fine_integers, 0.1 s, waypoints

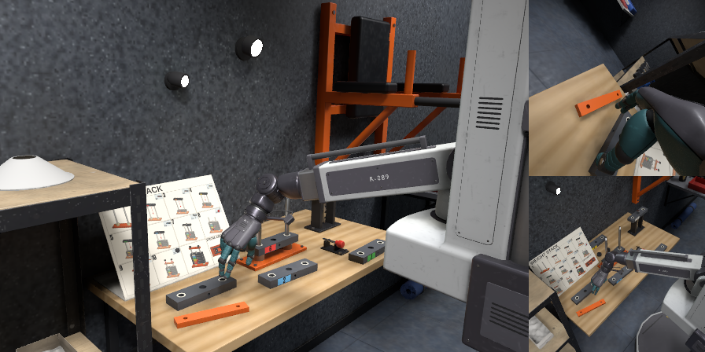R 490 334 97, 21 5 -98, -26 97 -1, 84, tips 15 -2 122, 24 96 121, 6 97 123, -9 32 78, -18 33 70. Base. Camera -413 954 586, 77 -60 -21, -61 -79 2
48981,33425,9667,-3874,29009,254,8407,1529,-228,12227,2383,9621,12137,650,9737,12322,-866,3156,7825,-1847,3259,7035,0,0,0

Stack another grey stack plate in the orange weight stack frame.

48957,33406,9697,-3729,29004,215,8406,1515,-198,12230,2380,9642,12154,647,9754,12321,-903,3168,7789,-1749,3242,6999,-746,4384,-1
